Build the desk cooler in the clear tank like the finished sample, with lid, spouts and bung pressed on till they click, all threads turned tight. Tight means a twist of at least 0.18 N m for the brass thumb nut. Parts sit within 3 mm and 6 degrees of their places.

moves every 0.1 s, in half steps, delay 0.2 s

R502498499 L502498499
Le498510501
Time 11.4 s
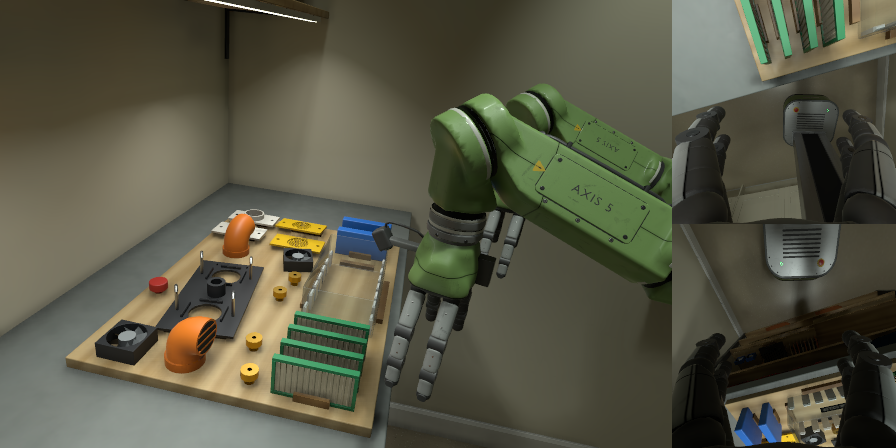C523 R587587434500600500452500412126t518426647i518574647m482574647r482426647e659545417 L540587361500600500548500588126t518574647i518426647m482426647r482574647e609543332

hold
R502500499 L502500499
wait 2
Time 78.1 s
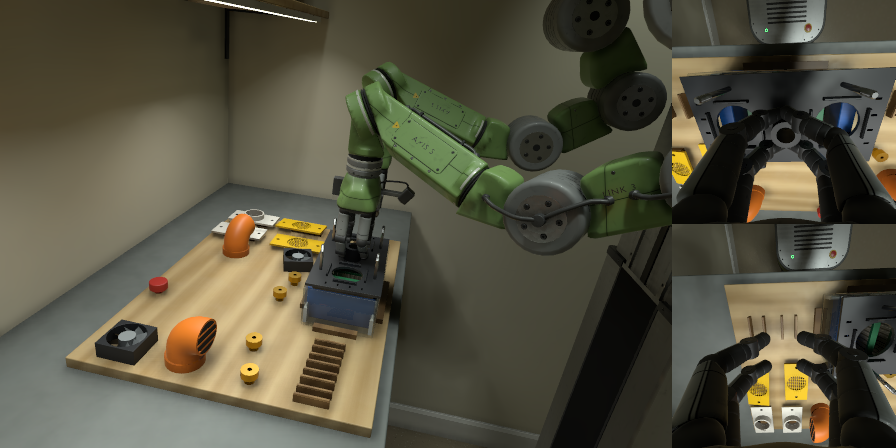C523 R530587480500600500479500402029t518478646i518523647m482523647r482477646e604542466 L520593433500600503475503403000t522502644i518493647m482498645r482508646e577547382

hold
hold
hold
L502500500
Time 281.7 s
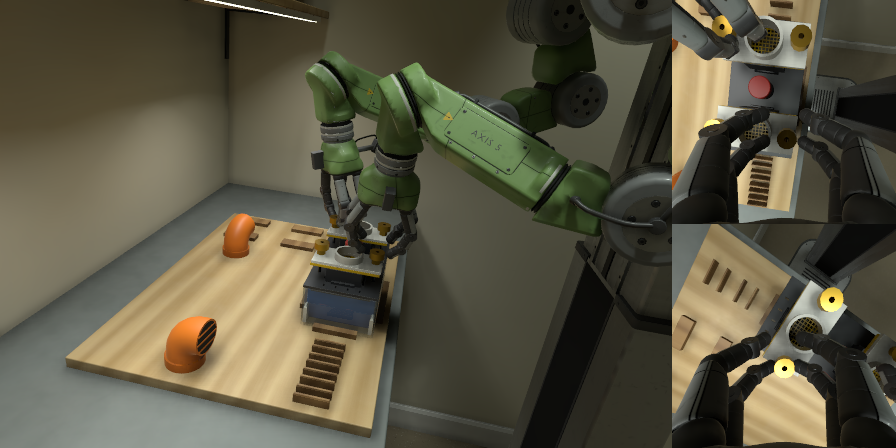C523 R516583453519598503538495408027t518479647i518521647m482517646r482483646e579534464 L528580419499596530599504490033t518524647i518476647m482476647r482525647e593538361

R504498497500522498500
R505498493499558496500
R505498493499564496500
R503498495500536498500
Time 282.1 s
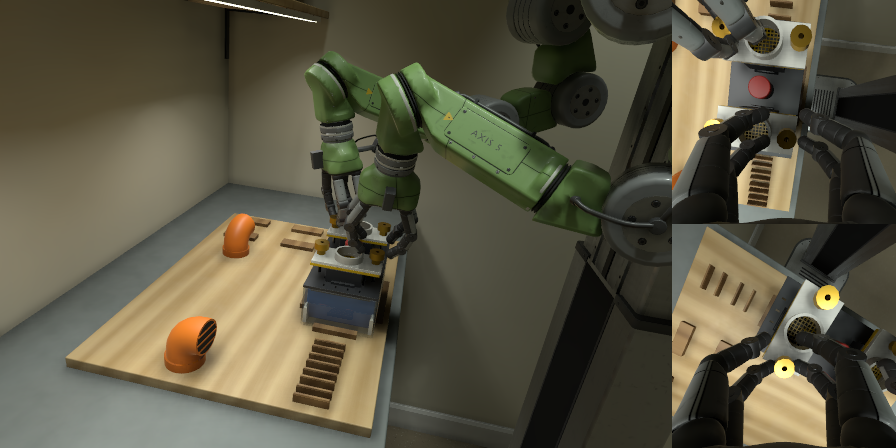C523 R516582452520598501527495404027t518479647i518521647m482517646r482483646e578534464 L528580419499596530599504490033t518524647i518476647m482476647r482525647e593538361

R502498500500512500500
hold
hold
R501498496502538498500
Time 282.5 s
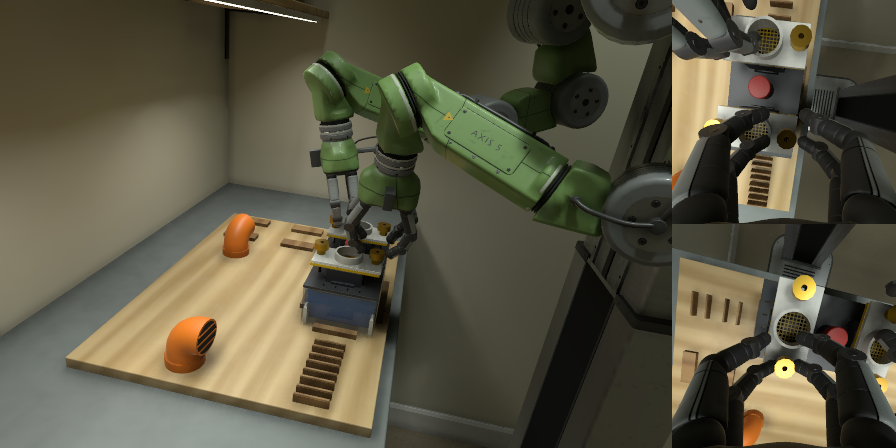C523 R516582451521598496504495400027t518479647i518521647m482517647r482483646e578534465 L528580419499596530599504490033t518524647i518476647m482476647r482525647e593538361

R501498492501572496500
R501498494500558498500
hold
hold
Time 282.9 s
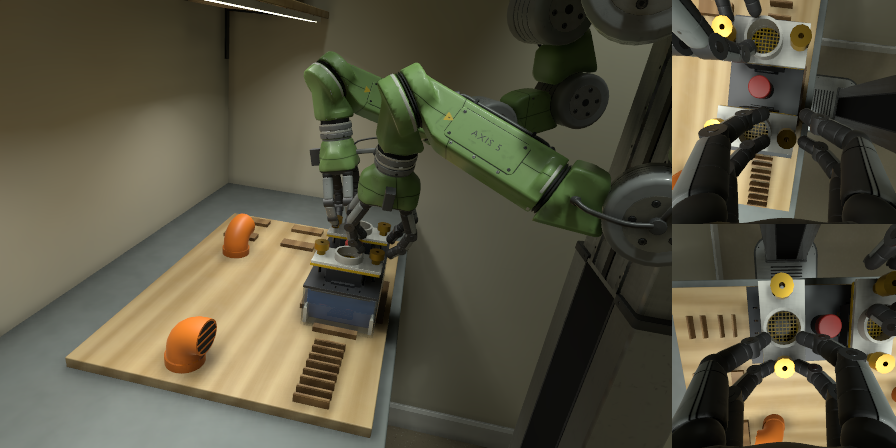C523 R516582450521597490473495404027t518479647i518521647m482517646r482484646e578535465 L528580419499595530599504490033t518524647i518476647m482476647r482525647e593538361

hold
R499498496500540498500
R499498492501574496500
R499498496499558496500
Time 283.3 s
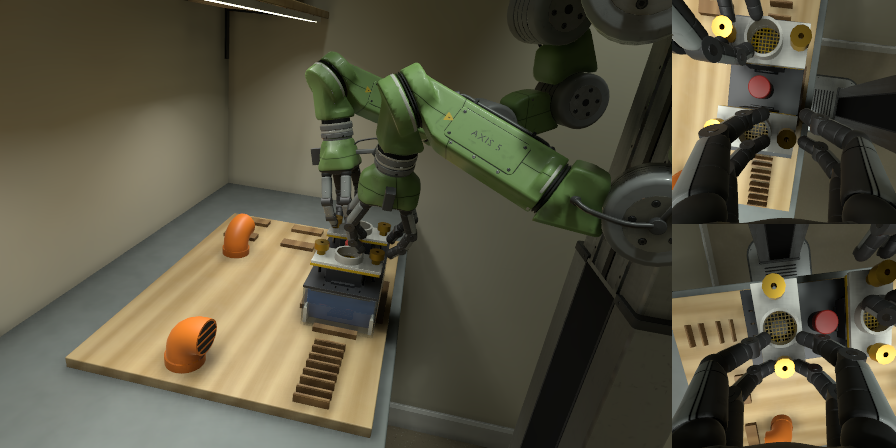C523 R516582449519597487460495408027t518479647i518521647m482517647r482484646e579537466 L528580419499595530599504490033t518524647i518476647m482476647r482525647e593538361

hold
R502498502500504500500
hold
R502498500500508500500e504496501
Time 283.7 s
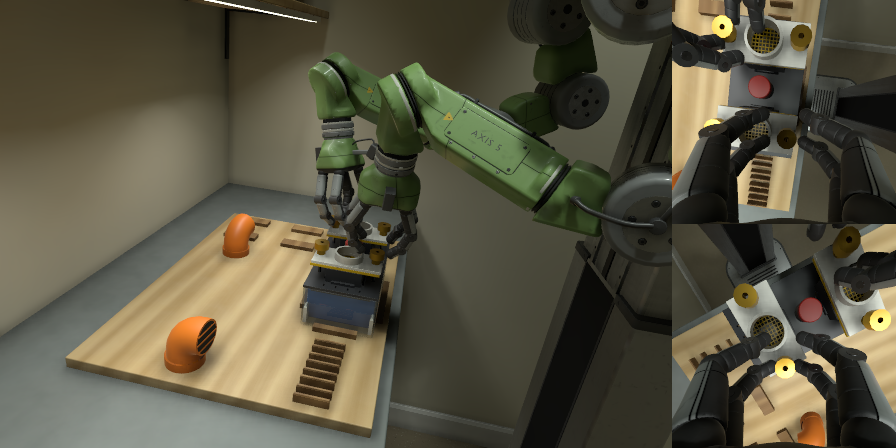C523 R515582448517597482439496421027t518479647i518521647m482518647r482484646e580539466 L528580419499595530599504490033t518524647i518476647m482476647r482525647e593538361

R500498498500540498500e511502502
R497498494502568498500
R497498496502554498500e513512502
hold
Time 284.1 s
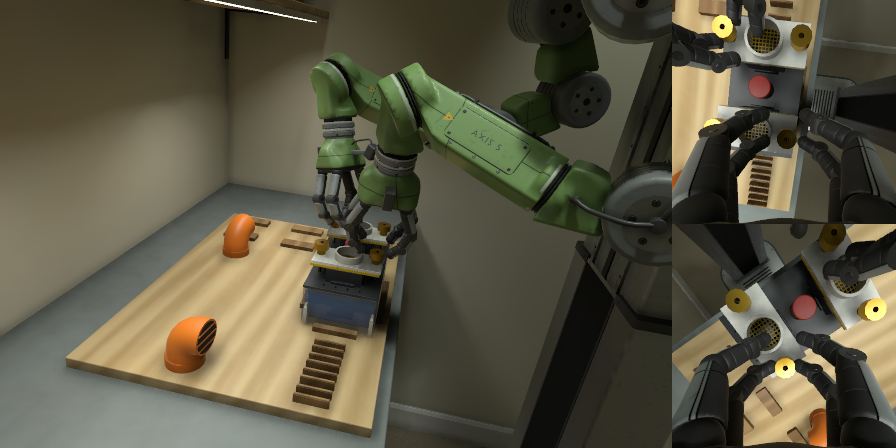C523 R515582448514597479425497433027t518479647i518521647m482518647r482484646e580539466 L528581419499596530599504490033t518524647i518476647m482476647r482525647e593538361

hold
hold
hold
hold
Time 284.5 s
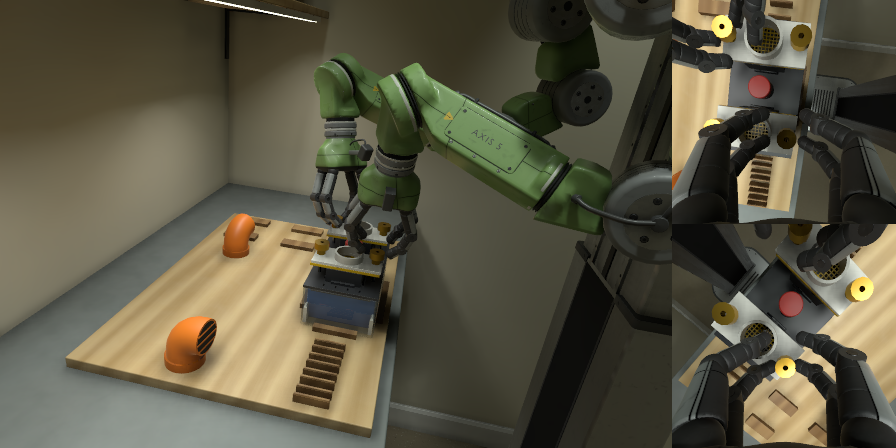C523 R514582447512597477416497446027t518479647i518521647m482518647r482484646e582540467 L528580419499595530599504490033t518524647i518476647m482476647r482525647e593538361

R500498500500522500500e506504501
R498498498500538498500
R500498500500530498500
hold
hold
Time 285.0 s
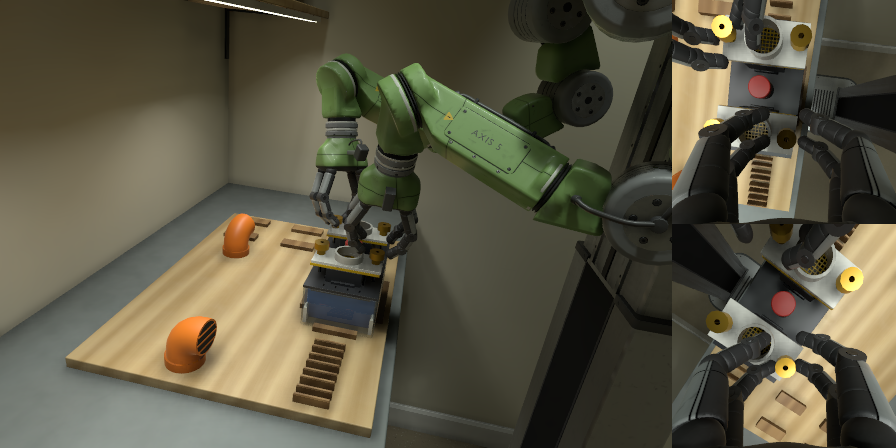C523 R514582447509597475408498460027t518479647i518521647m482518647r482484646e583541467 L528580419499596530599504490033t518524647i518476647m482476647r482525647e593538361

Rm500480492r500518492
Rm500493498r500506498
Rt500499500i500501500m500501500r500499500
Rt500498500i500502500m500501500r500499500
Rt500498500m500501500r500499500
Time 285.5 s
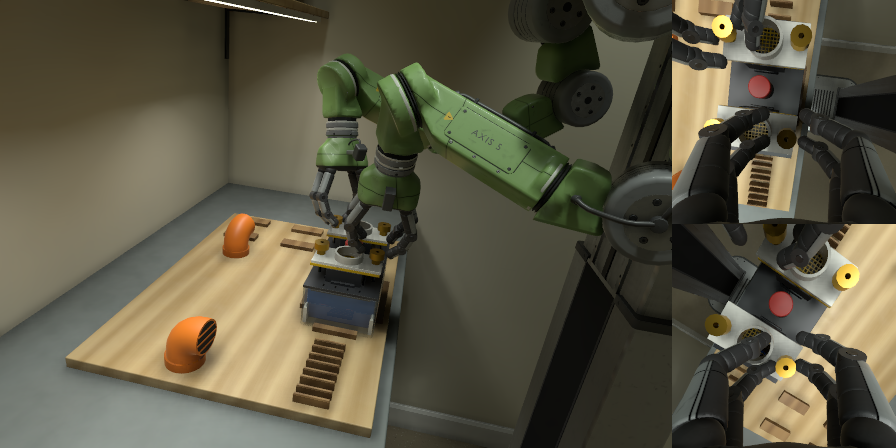C523 R514582447508597475408498462027t518479647i518521647m482520647r482483646e583542467 L528580419499595530599504490033t518524647i518476647m482476647r482525647e593538361

Rt500499500i500501500
hold
Rt500501500m500499499
R502500500500494500500
R504500501500466502500
R509500503501434504500
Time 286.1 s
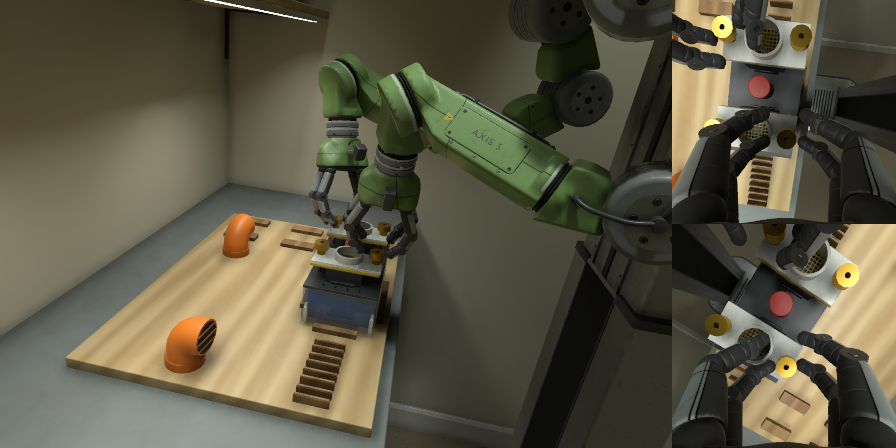C523 R514582447508597475407498462030t518477647i518523647m482522647r482482646e583542467 L528580419499596530599504490033t518524647i518476647m482476647r482525647e593538361

R509498506499416506500
R510498508499412504500
R508500509501412504500e487476494
R506500509501412506500e489486494
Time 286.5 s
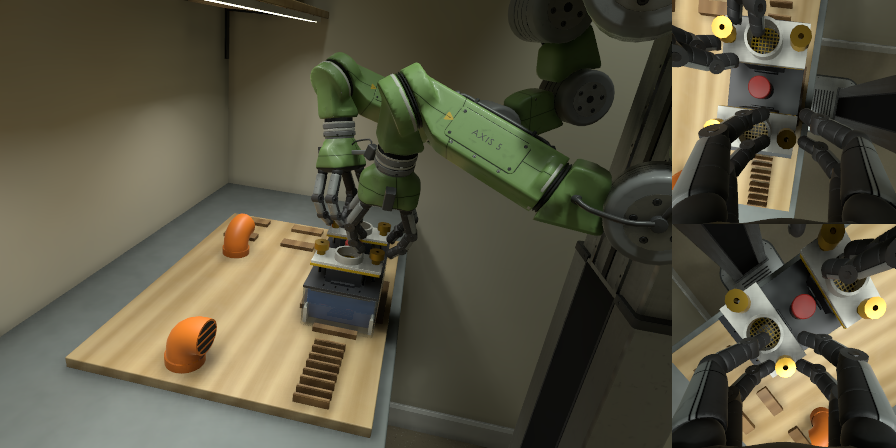C523 R515582448516597481435496424030t518478647i518523647m482521647r482482646e581537466 L528580419499596530599504490033t518524647i518476647m482476647r482525647e593538361

R504500509499412506500
R504500509499412504500e495494495
R502500510501412504500e497502494
R500500510501412506500e501504494
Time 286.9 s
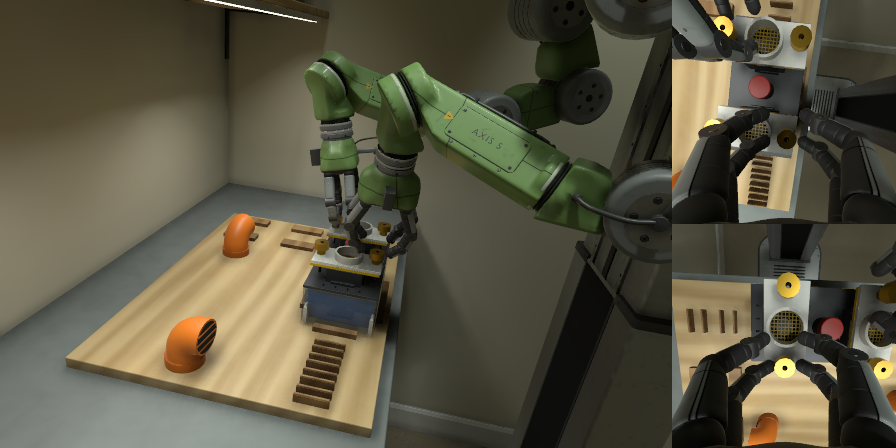C523 R516582451521598493494494400030t518478647i518523647m482521647r482481646e579532465 L528580419499595530599504490033t518524647i518476647m482476647r482525647e593537361

R497498509501412506500e505502495
R497500507501418504500
R499498504500448502500r500502499
hold
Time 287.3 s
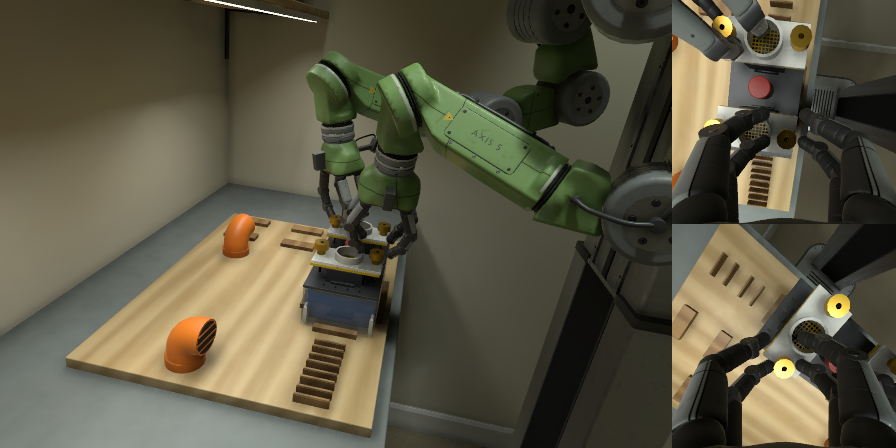C523 R516583453518598507554496416030t518478647i518523647m482521647r482480646e579532464 L528580419499596530599504490033t518524647i518476647m482476647r482525647e593538361

hold
R502500500m500500501
Rm500490500r500504500
Rm500476491r500520494
Rr500522493
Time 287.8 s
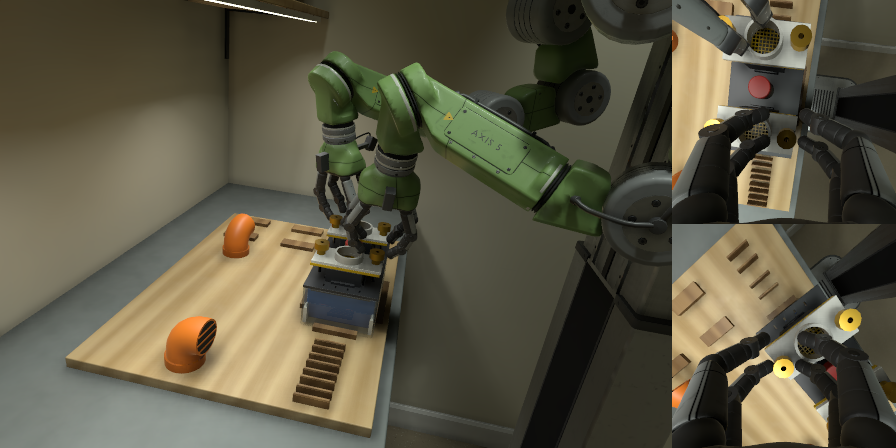C523 R515583454516598509566496425030t518478647i518523647m482521647r482480646e580532464 L528580419499596530599504490033t518524647i518476647m482476647r482525647e593538361

Rr500522492
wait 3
Rr500521492
hold
hold
R504498497498536498500
R507498493497570496500
R505498495500556498500
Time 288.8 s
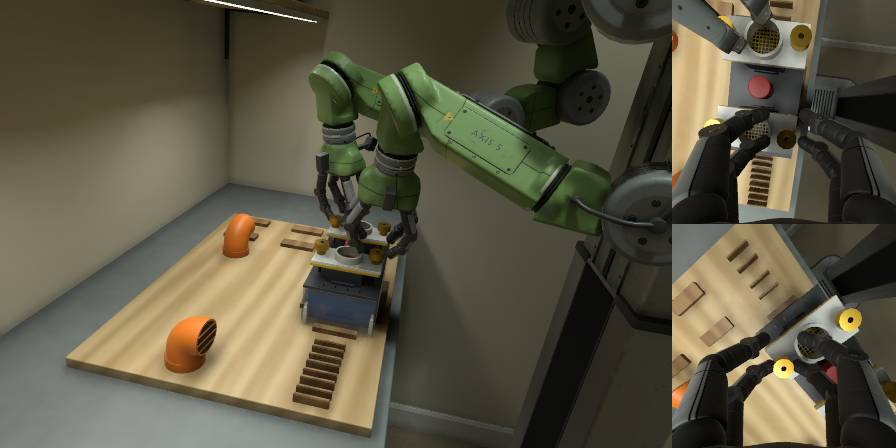C523 R515583454516598509566496425030t518478647i518523647m482516647r482482647e580532464 L528580419499596530599504490033t518524647i518476647m482476647r482525647e593538361

hold
hold
hold
R502500498500518498500
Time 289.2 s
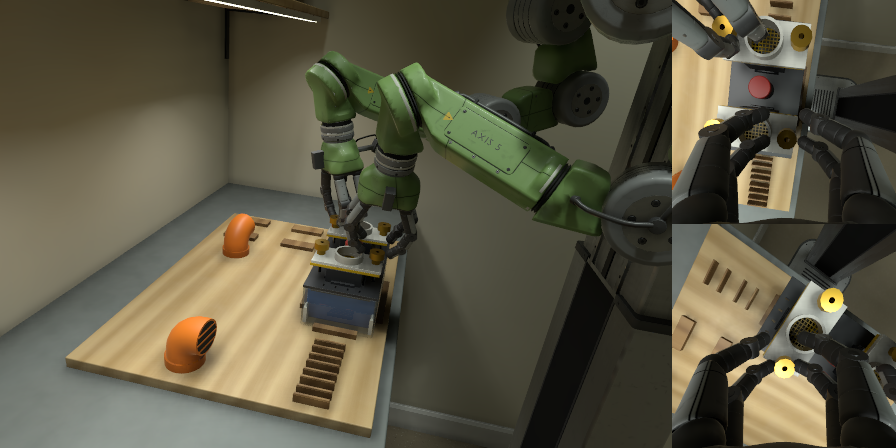C523 R516583453519598503538495408030t518478647i518523647m482517647r482482647e579533464 L528580419499596530599504490033t518524647i518476647m482476647r482525647e593538361

R501500496500532498500
R501498496500526498500
hold
hold
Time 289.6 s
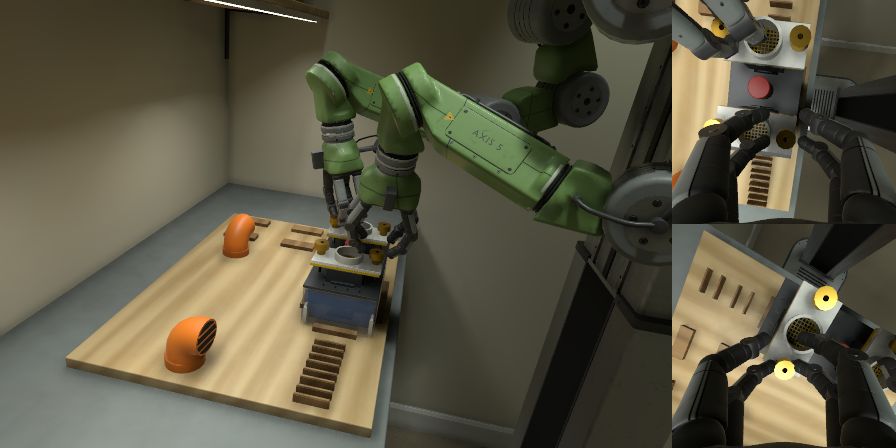C523 R517583452520598501527495404030t518478647i518523647m482517647r482483647e579534465 L528580419499596530599504490033t518524647i518476647m482476647r482525647e593538361

Rm500485494r500515495
Rm500495498r500505498
Rt500499500m500501500r500499500
R498498500500496502500t500498500i500502500m500501500r500499500
R498500502500476502500t500499500i500501500m500501500r500499500
R499500504500460502500t500501500i500499500
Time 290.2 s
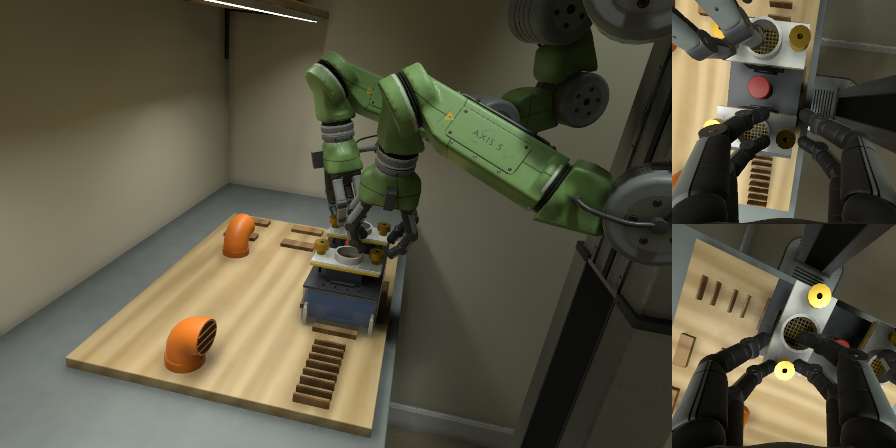C523 R517582452521598500523495403030t518477647i518523647m482518647r482482647e578534465 L528580419499596530599504490033t518524647i518476647m482476647r482525647e593538361

R498500502498468502500t500501500i500499500
hold
Rr500502499
hold
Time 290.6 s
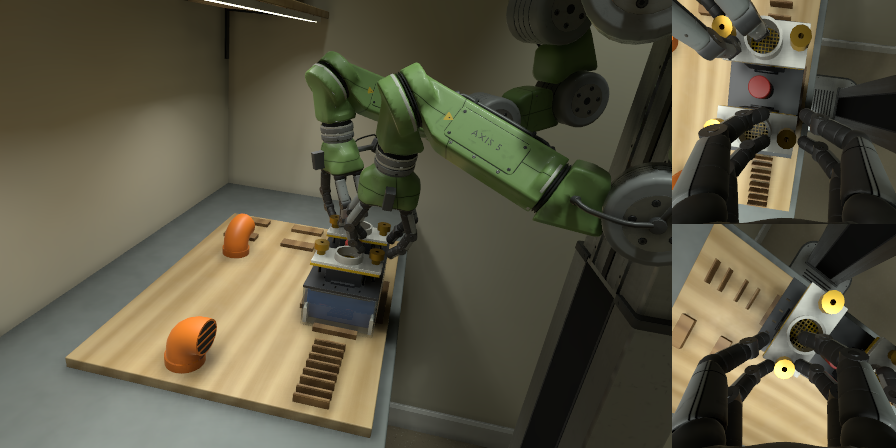C523 R516583453519598503542495410030t518477647i518523647m482520647r482480647e579533464 L528580419499596530599504490033t518524647i518476647m482476647r482525647e593538361

Rm500492500r500499500
Rm500478492r500507500
Rm500474489r500521494
Rr500522493
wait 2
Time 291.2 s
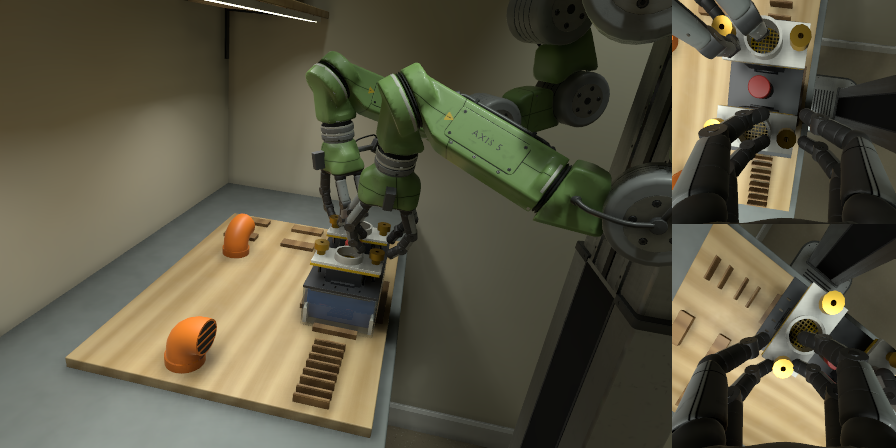C523 R516583452519598503543495410030t518477647i518523647m482515647r482480648e579533464 L528580419499595530599504490033t518524647i518476647m482476647r482525647e593538361

hold
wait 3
R504498499502526498500
R505498495502552498500
R503498493502564498500
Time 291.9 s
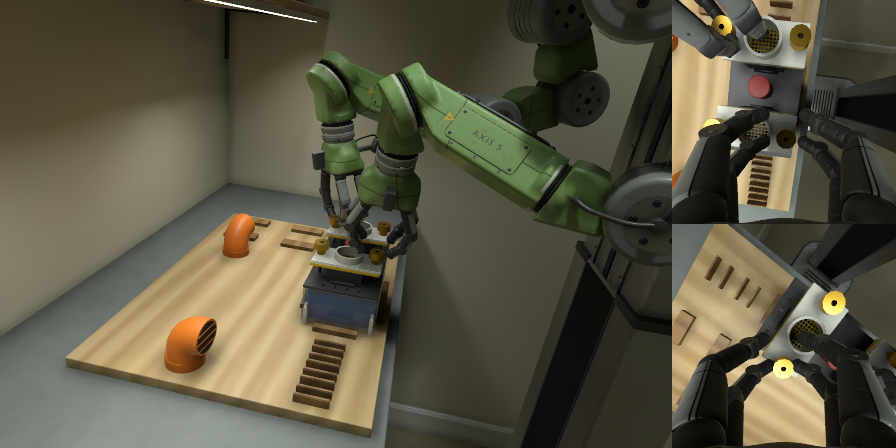C523 R516582452520598503537495407030t518477647i518523647m482516647r482481648e579533464 L528580419499595530599504490033t518524647i518476647m482476647r482525647e593538361

R501498494500562498500
R499498496500540498500
R498498500
R496498501500504500500
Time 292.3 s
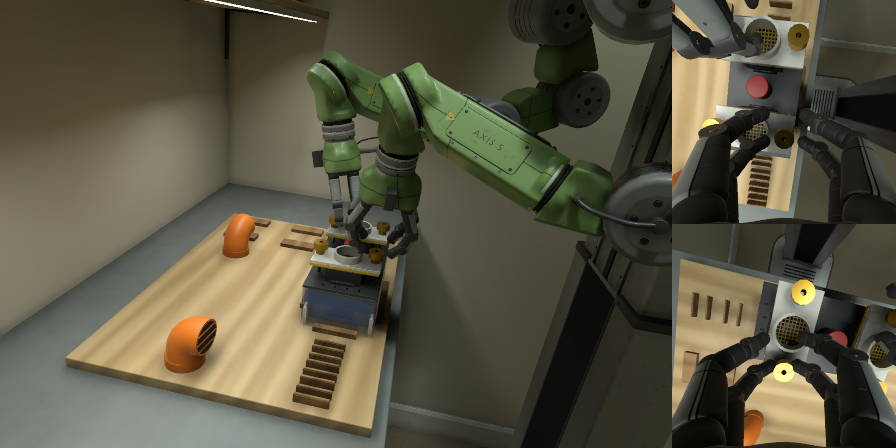C523 R517582451521598495500495400030t518477647i518523647m482516647r482483648e579535465 L529580419499595530599504490033t518524647i518476647m482476647r482525647e593538361

hold
hold
R498498502
Rm500486494r500511496
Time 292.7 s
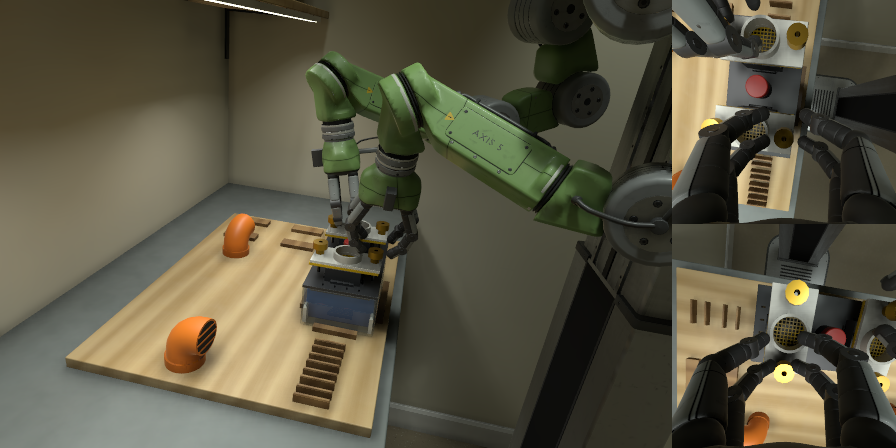C523 R517582451521598495497495400030t518477647i518523647m482515647r482483647e579535465 L528580419499595530599504490033t518524647i518476647m482476647r482525647e593538361

Rm500497499r500502499
Rt500499500i500501500m500501500r500499500
Rt500498500i500502500m500501500r500499500
Rt500497500i500503500m500500499r500498500
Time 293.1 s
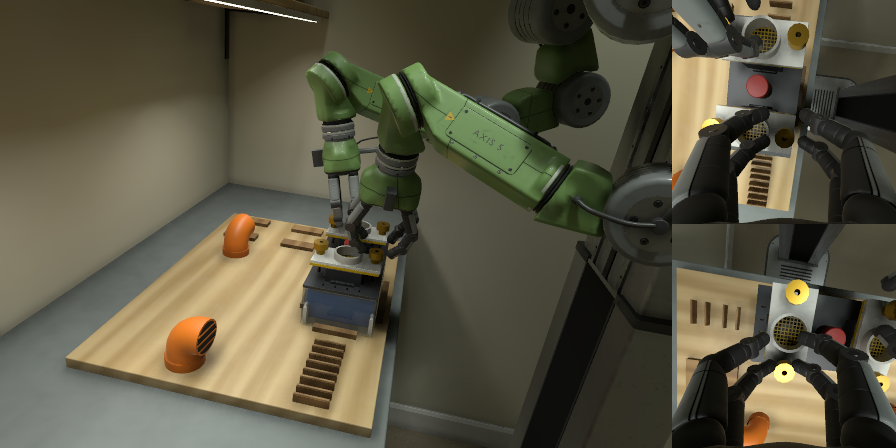C523 R517582451521598495497495400030t518477647i518523647m482517647r482482648e579534465 L528580419499595530599504490033t518524647i518476647m482476647r482525647e593538361

Rt500497500i500504500m500500499r500498500
Rt500499500i500501500m500500499r500498500
Rt500501500i500499500
Rt500502500
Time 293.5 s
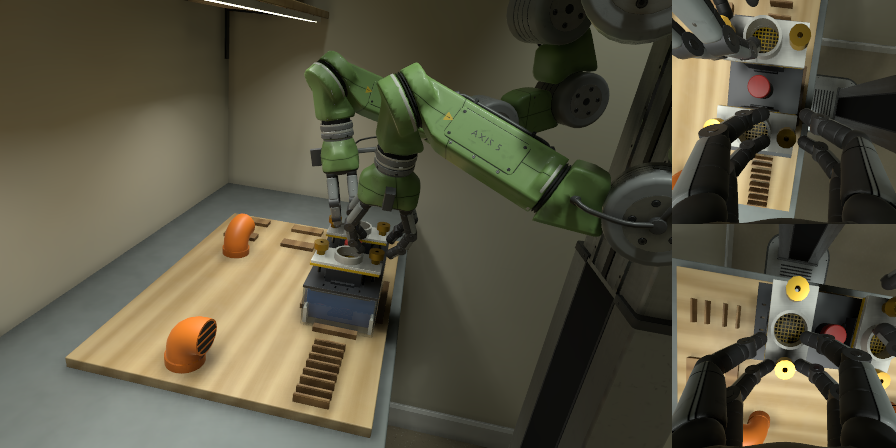C523 R516582451521598495497495400037t518474647i518527647m482520647r482480648e579534465 L528580419499595530599504490033t518524647i518476647m482476647r482525647e593538361

hold
Rm500499500
hold
Rm500498500
Rm500498499
hold
hold
Lt500502500i500497500m500497500r500502500
Rm500498500
Lt500502500m500498500
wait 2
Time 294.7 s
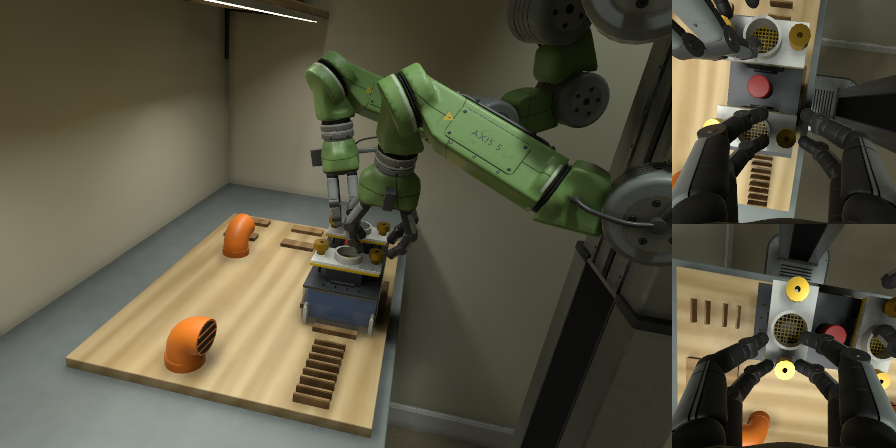C523 R517582451521598495497495400034t518476647i518525647m482520646r482479648e579534465 L528580419499595530599504490036t518526647i518474647m482474647r482526647e593538361

hold
L502494500
L502482500
L502476500
Rm500498499 L502484500
hold
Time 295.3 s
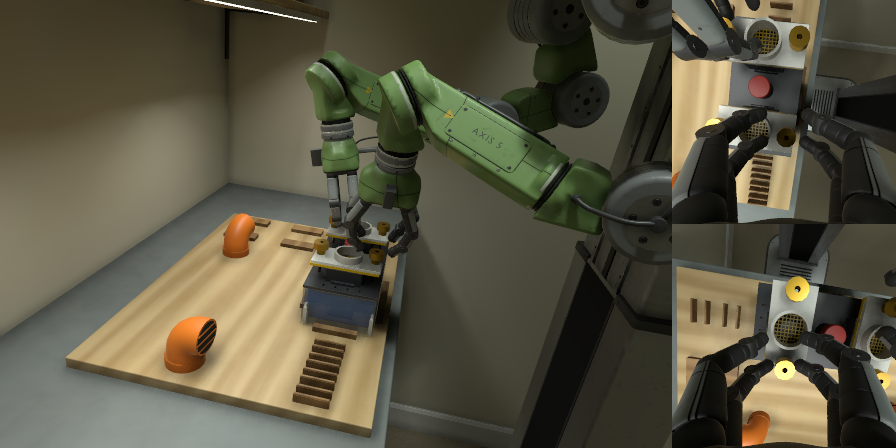C523 R517582451521598495497495400034t518476647i518525647m482519647r482479648e579534465 L528579419499595530599504490038t518527647i518473647m482473647r482527647e593538361

hold
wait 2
L502498502
L503498504
hold
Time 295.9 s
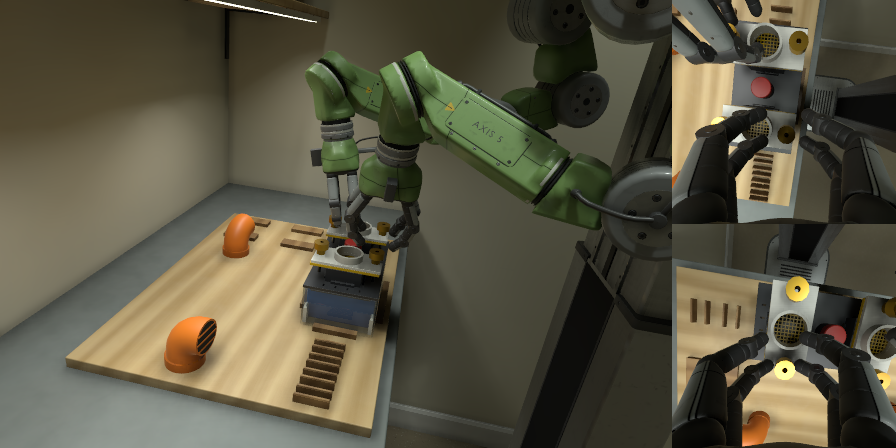C523 R517582451521598495497495400034t518476647i518525647m482519646r482479648e579534465 L528577419499595530599504490038t518527647i518473647m482473647r482527647e592537362

hold
hold
R509482503501490506500m500497500 L502506502494500499500t500498500i500502500m500502500r500498500
R518468507500478512500 L505512503487502498500t500492498i500512497m500511497r500489497
R533466512502458522500 L505514505486502499500t500498500i500502500m500502500r500498500
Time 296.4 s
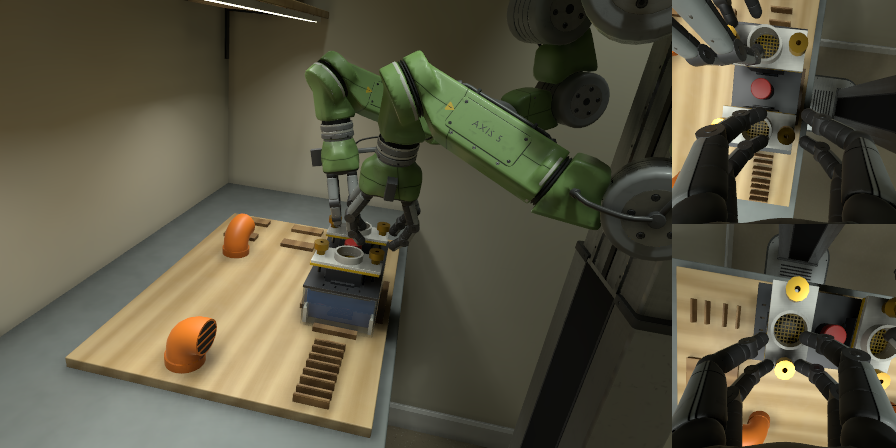C523 R517582451521598495497495400034t518476647i518525647m482519646r482479648e579534465 L528577419499596530599504490038t518527647i518473647m482473647r482527647e592537362

R546476518505440526500m500505500r500496499 L505514505484500499500
R555484521508428523500m500507500 L505514505484500499500i500496501
R557492520509424517500m500507500 L505512505486502499500
R555500523509422504500i500499500
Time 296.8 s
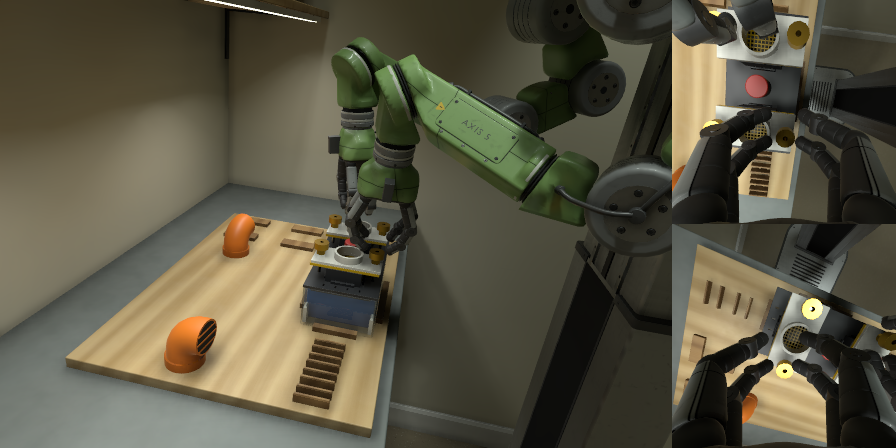C523 R522576453508600501526499403034t518476647i518525647m482518646r482478648e591534466 L529580420501598520599501489030t518523647i518477646m482477646r482523646e588536362

R551506523507422495500 L500502500
R547508522506426487500
R542508519503436483500
R526506511502460487500e500532500 Le491534508
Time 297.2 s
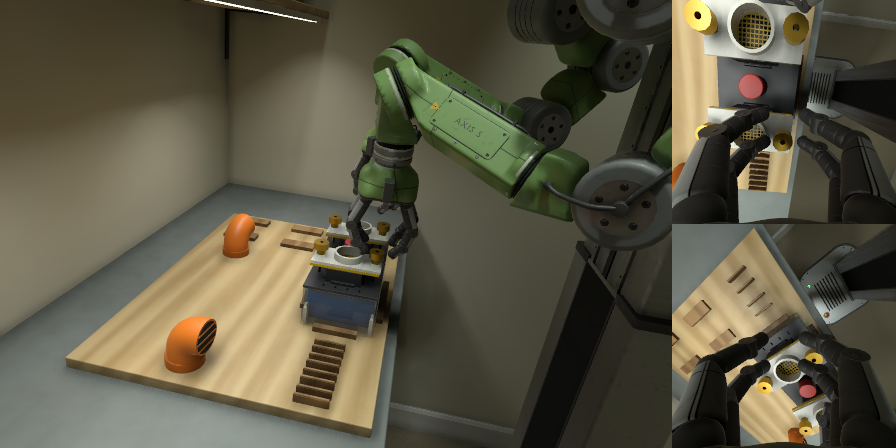C523 R533576458499600508574506432033t518476647i518525647m482524647r482475647e606533470 L529582420502599513599500489033t518524647i518476647m482476646r482524647e586536364

R511502502501484494500 Lm500498501
hold
hold
R500500500
